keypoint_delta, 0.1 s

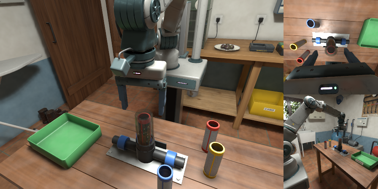R -10 244 334, 0 100 0, -96 0 29, 89. Base. Camera 457, -3 53 85, 100 5 0

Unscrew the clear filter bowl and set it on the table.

R501533503494501502506501498 B500500500
